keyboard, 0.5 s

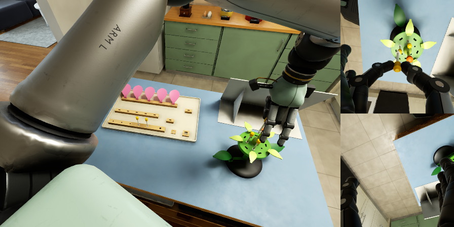R 539 236 54, 0 100 0, -83 0 55, 126, tips 0 -75 145, 23 74 147, 0 74 147, -23 74 147. L 293 386 327, -3 100 -3, 23 3 97, 8, tips 0 14 144, 23 -78 145, 0 -12 146, -23 -78 145. Base. Head 34 48. Camera 717, 0 74 67, 100 0 0

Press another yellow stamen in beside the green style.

L> d51 f86 w4 e5 x8
